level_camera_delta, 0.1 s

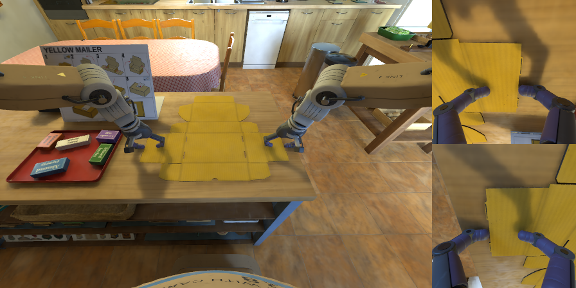R 242 482 418, -8 97 23, -100 -8 -1, 45, tips 0 -32 129, 0 30 130. L -253 482 412, 8 97 22, -100 8 -1, 45, tips 0 32 129, 0 -30 131. Base. Head 0 48. Camera 483, 0 75 67, 100 0 0

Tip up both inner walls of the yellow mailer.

R493501499500500501499t500500501i500500500 L507501500500500499499t500500500i500499500 B500500500
